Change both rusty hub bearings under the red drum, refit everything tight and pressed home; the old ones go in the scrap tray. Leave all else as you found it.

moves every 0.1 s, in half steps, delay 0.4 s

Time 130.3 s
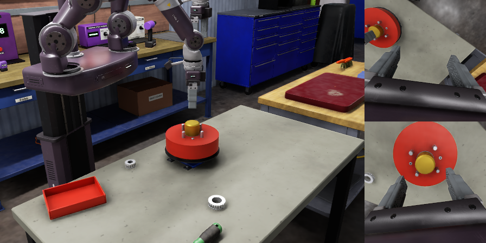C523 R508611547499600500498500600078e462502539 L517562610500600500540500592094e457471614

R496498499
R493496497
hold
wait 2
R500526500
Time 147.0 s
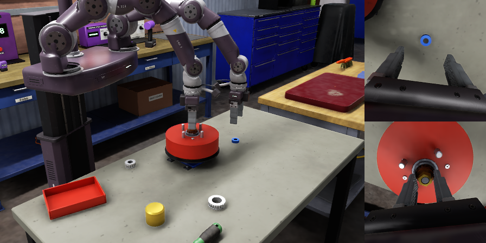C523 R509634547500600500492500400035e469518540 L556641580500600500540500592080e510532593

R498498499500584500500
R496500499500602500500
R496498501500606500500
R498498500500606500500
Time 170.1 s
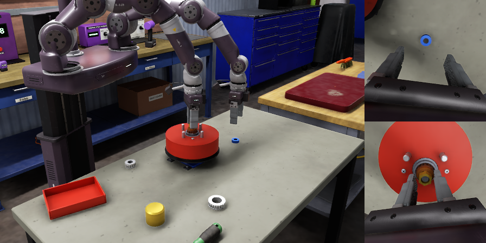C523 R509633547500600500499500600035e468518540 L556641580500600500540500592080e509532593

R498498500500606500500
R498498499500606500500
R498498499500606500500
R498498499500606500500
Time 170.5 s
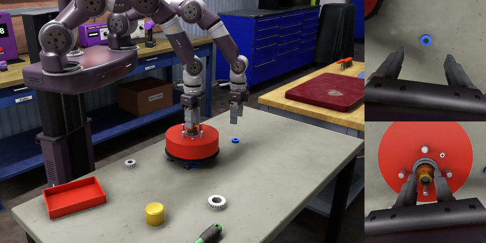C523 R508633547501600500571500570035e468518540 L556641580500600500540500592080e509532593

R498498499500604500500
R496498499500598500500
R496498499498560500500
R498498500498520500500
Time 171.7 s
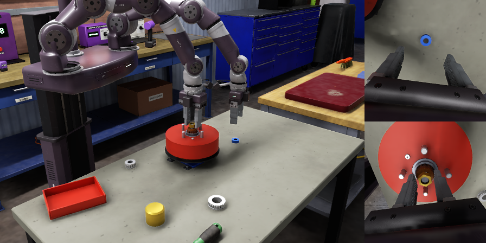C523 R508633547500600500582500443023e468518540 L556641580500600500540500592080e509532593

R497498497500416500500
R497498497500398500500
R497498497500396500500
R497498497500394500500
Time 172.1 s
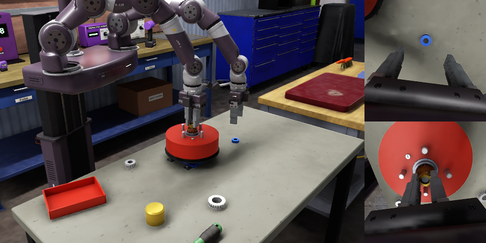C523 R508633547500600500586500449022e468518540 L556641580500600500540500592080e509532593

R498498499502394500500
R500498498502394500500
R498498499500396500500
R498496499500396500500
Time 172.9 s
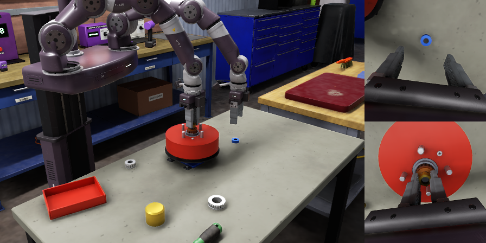C523 R508633547500600500551500586022e468518540 L556641580500600500540500592080e509532593

R498498499502394500500
R498498499500396498500
R498496499500394498500
R498496499500394500500
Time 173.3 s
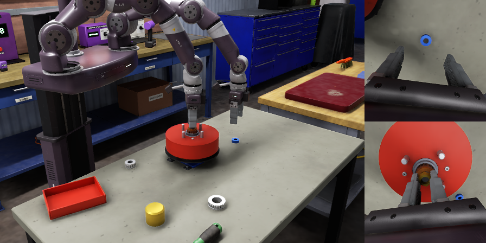C523 R508633547500600500473500596022e468518540 L556641580500600500540500592080e509532593

R498498499500396500500
R498498500502396500500
R498498500502394500500
R498498499500396500500
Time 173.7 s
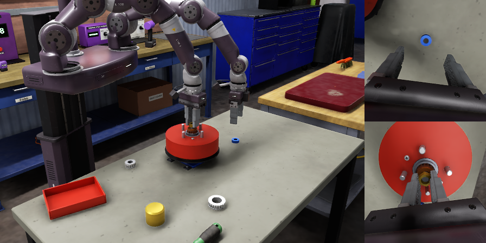C523 R508632546500600500412500547022e468518540 L556641580500600500540500592080e509532593

R498498499500396500500
R496496499502394500500
R496496499502394500500
R498498499500396500500
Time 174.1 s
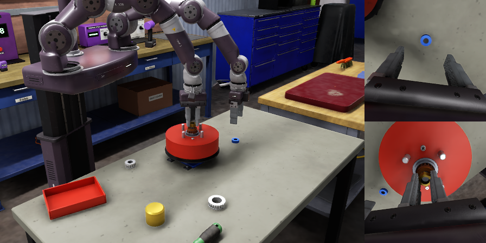C523 R509632547500600500405500469022e468518540 L556641580500600500540500592080e509532593

R498498500500402498500
R498498500502440500500
R498498499502480500500
hold
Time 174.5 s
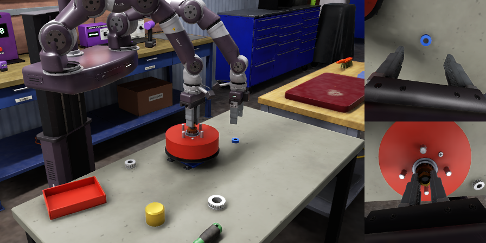C523 R508632546500600500456500410022e468518540 L556641580500600500540500592080e509532593

hold
R495476497500502500500 L498498499500500500472
R496456493500506500500 L493496497
R494458475500514500500 L479488488500496500500
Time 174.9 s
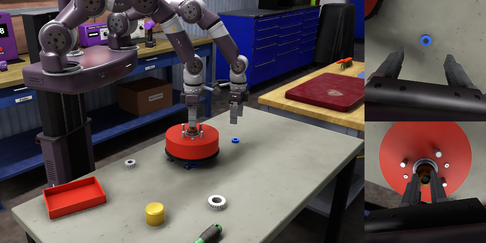C523 R509632547500600500492500400022e468518540 L556641580500600500540500592080e509532593

R492470455500524500500 L464480476500492500500
R490490430500536500500 L446470463500488500500
R488508412498546500500 L434464456500484500500
R488524404498554500500 L427462451500482500500
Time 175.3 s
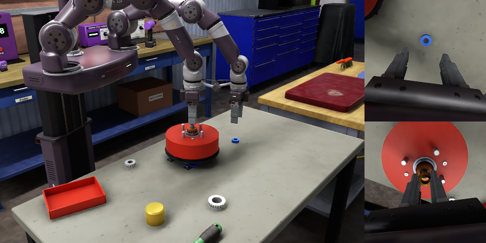C523 R509626545501600500489500401022e466512538 L555640579500600500539500592052e509531592

R488536404498560500500 L424460448500480500500
R488542406498564500500 L424464448500478502500
R488544406498566499500 L422468448500476502500
R489544408498566499500 L418476447499478502500
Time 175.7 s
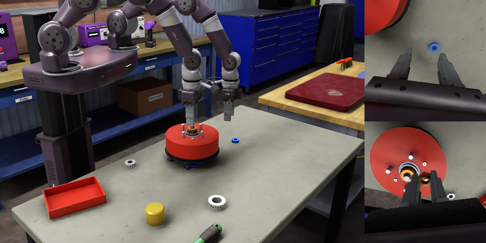C523 R507626529500600500460501409022e466512527 L543634571501600500530500596052e502520586

R489546408498568500500 L420482447499480502500
R489546408498568500500 L425490450500482502500
R491546408498568499500 L432494454500484500500
R491544408498566499500 L447496467498488500500
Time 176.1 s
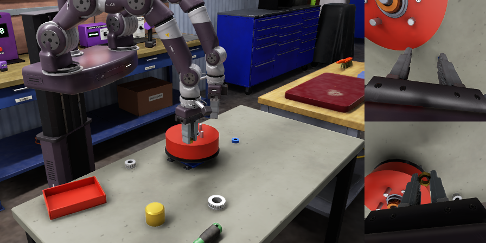C523 R505635508500600501421500438022e467520514 L527627559501600500513499599052e492510579

R491544408498566500500 L462498478499492502500
R491544410498562500500 L481498488
R489546410498558499500
R491546418498552499500
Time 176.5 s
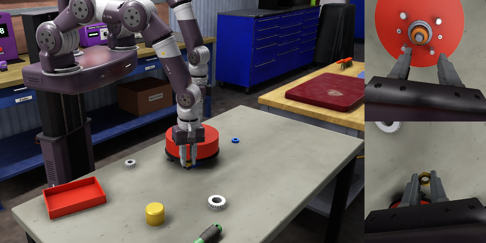C523 R503646488500600501401500485022e467531500 L511625549501600501500499600052e483507572

R494546430498544499500
R496540456498530500500
R497534480498518500500
R499526494498508499500
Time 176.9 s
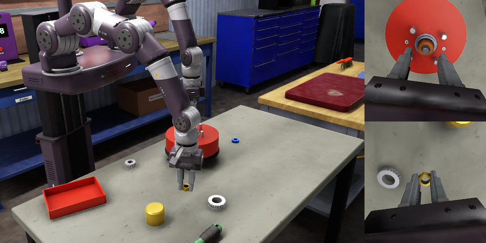C523 R501656468500600501405500531022e464545488 L508625546500600500498500600052e482507571

R498518500
hold
hold
hold
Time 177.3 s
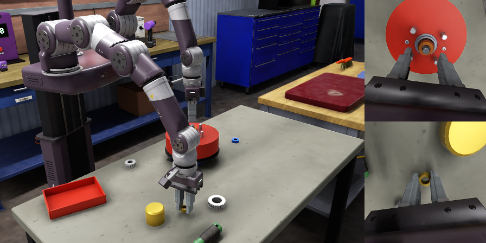C523 R500665459500600501413499549022e462555485 L508625546500600500498500600052e482507571

hold
hold
L501500504
hold
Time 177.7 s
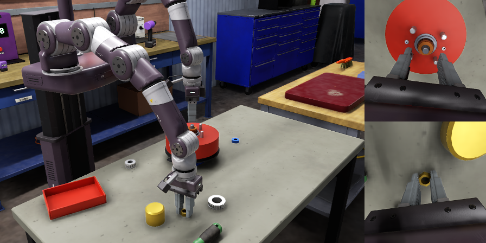C523 R500666459501600500413500549022e462556485 L508625546500600500498500600052e482507571

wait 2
L501516504
L501534504
L500538502
L499532502
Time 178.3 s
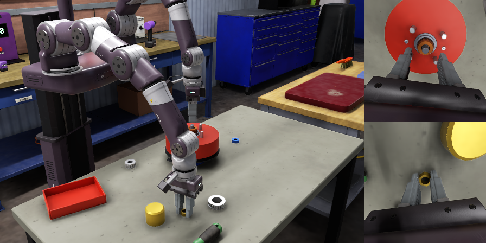C523 R500666459500600500413500549022e462556485 L508625547500600500498500600052e482507571

L499524502
L499518502
L499508502
L499502502
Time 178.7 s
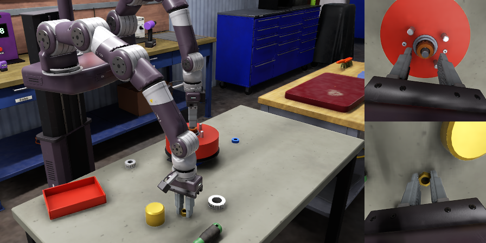C523 R500666459500600500413500549022e462556485 L509632547500600500498500600052e485514569

hold
hold
L499498502500500500460
L499498502500500500460
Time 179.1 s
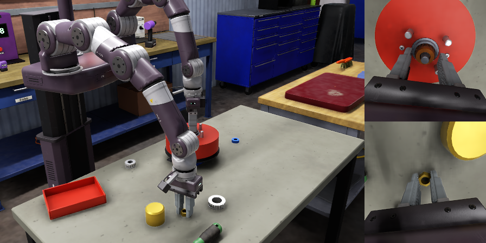C523 R500666459501600500413500549022e462556485 L509635547500600500498500600052e485516568

L498498500500500500463
hold
hold
hold
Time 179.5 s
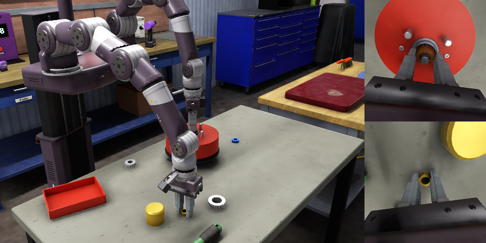C523 R500666459501600500413500549022e462556485 L509635547500600500498500600034e485516568

R499500502500500500534
hold
hold
hold
R499482504500502500500 L499492502
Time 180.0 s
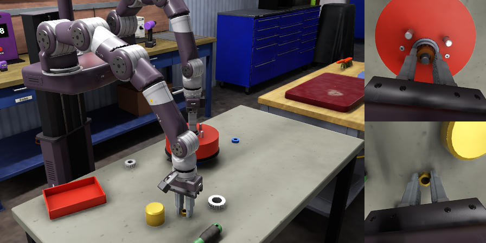C523 R500666459501600500413500549025e462556485 L509635547500600500498500600033e485516568

R499458506 L499480502
R499444523500508500500 L499466504
R502442545500516500500 L500452508
R506446568500522502500 L508450519
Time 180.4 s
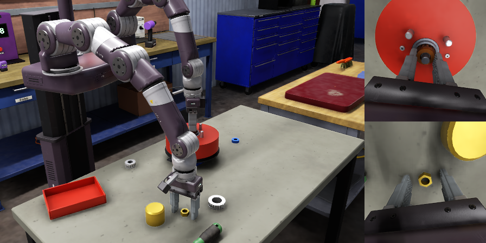C523 R500666459500600500413500550056e462555485 L509635547500600500498500600033e485515568

R506448587500526502500 L518464533
R508448597500530502500 L531484552
R509450599500534502500 L543502570
R509450599500536502500 L548516581
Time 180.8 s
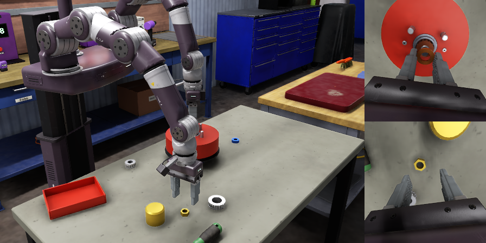C523 R501654467501600500419501559056e464541490 L509626548500600500498500600033e483508572

R509450599500536500500 L548530583
R507450599502538500500 L547540579
R506450597502538501500 L545548578
R507452599502538501500 L543558572
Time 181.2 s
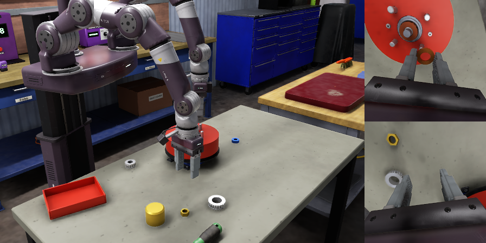C523 R503643488500600499436501577056e466527503 L518626562499600500498500600033e490507581

R509454599502536501500 L537568563
R507462601502536501500 L534576558
R507472603500534500500 L534578556
R507480603500532500500 L531576552
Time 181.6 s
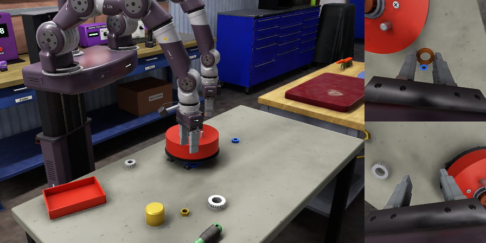C523 R505632510501600499461501592056e466516517 L528636579499600500498500600033e500516590

R507488601502528501500 L525572546
R507494585502522501500 L518562533
R504496561502514500500 L508546517
R500498535502508500500 L501532504
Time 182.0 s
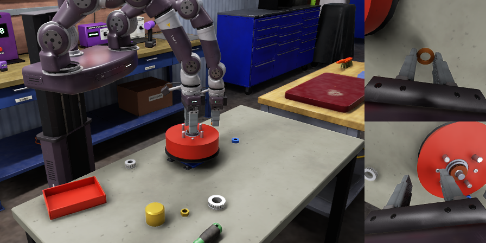C523 R507626532501600499485501599056e465512531 L536653591499600500498500600033e508533598

R499498513 L498522499
L498512499
hold
hold
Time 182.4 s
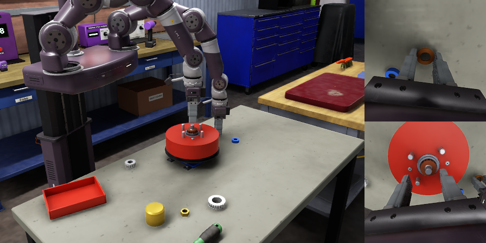C523 R508625546500600500497500600056e465513539 L539665596500600500498500600033e510544601

hold
R498522500 L498498499
R498544500
R498548500
R498544499
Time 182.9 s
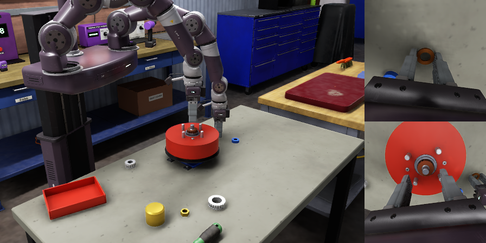C523 R508625546500600500498500600056e466513539 L539666596500600500498500600033e510545601

R496534499
R498522499
R498510499
hold
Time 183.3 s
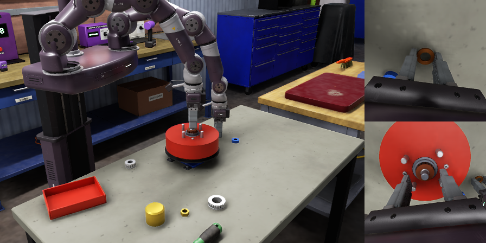C523 R509634547500600500498500600056e469521540 L539666596500600500498500600033e510545601

hold
R496498499500500498460
R496498499500500500460
R498498500500500500460
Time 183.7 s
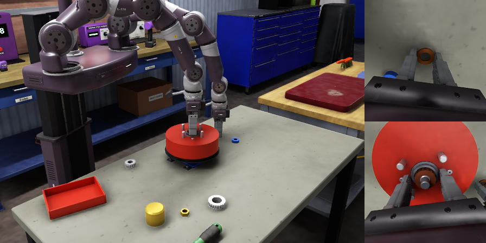C523 R509639547500600500498500600056e470523540 L539666596500600500498500600033e510545601

hold
hold
R498492499
R498488499
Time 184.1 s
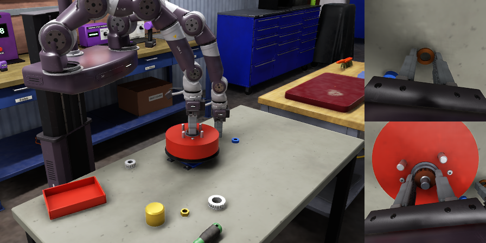C523 R508639547500600500498500600040e469523540 L539666596500600500498500600033e510545601

R500484498
R498484500
R498486500
R498488499
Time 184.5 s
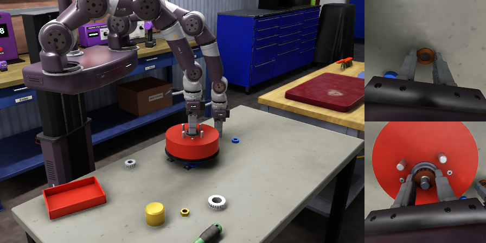C523 R508638547500600500498500600040e469523540 L539666596500600500498500600033e510545601

hold
hold
hold
L498498500500500498510
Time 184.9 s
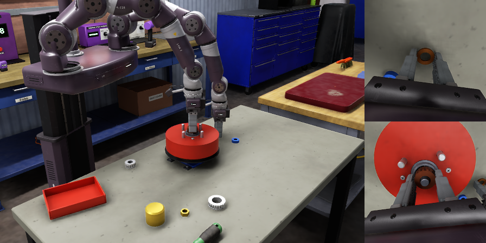C523 R509636547500600500498500600040e469521540 L539666596500600500498500600033e510545601

L498498500500500498509
L498498499500500500500
hold
R496490499
R496480499
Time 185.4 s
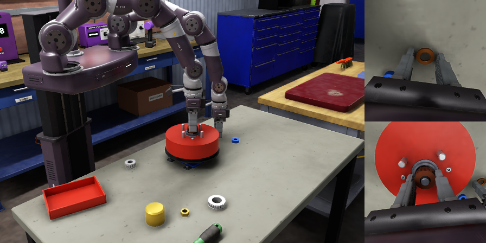C523 R509636547500600500498500600040e469521540 L539666596501600500498500600042e510545601

R498474500 L496486499500504500500
R498472500 L495464497500514500500
R495470497 L491446490500530502500
R495460495 L485436481501552506500
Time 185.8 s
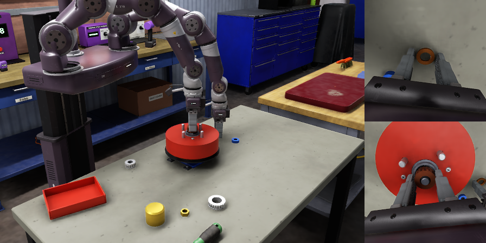C523 R508635547500600500498500600040e468520540 L539666596500600500498500600042e510545601

R489458486500502500500 L481436472500566508500
R479466470 L478440468497570507500
R466478450500502500500 L478444468494572508500
R453488429500504500500 L480446468492572508500
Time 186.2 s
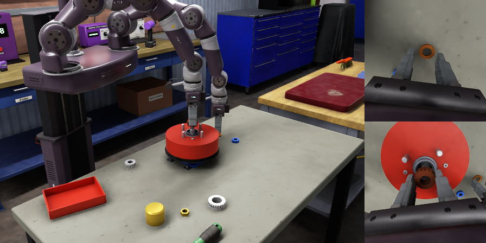C523 R509627546501600500498500600040e466514539 L538656594498600500521500598042e509536600

R441498415 L480450468489570507500
R435504413499504502500 L481452470487570505500
R427510416499504502500 L480454466486570503500
R424516421498504500500 L479458462485570499500
